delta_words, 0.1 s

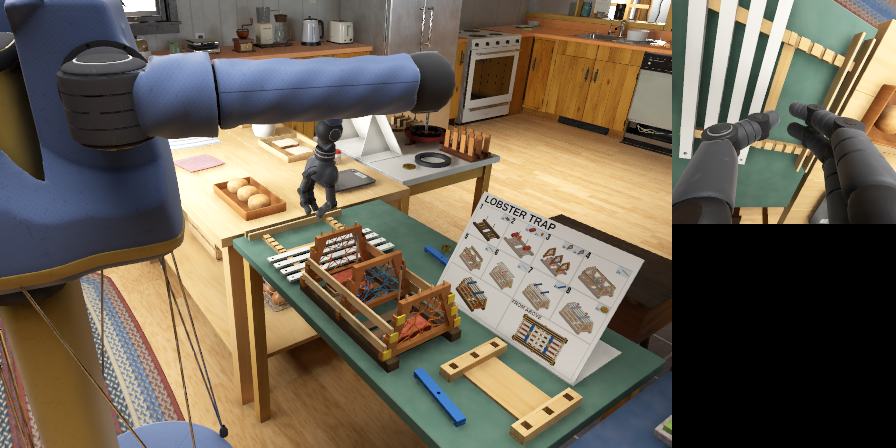R -52 671 1425, -15 98 11, -75 -18 64, 10, tips 0 -17 177, 15 16 178, -15 15 178. Camera 1575, 1 45 89, 100 -1 0

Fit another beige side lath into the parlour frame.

R left 9 down 27 away 55 tipaway 1 cw 11i500500500m500501500
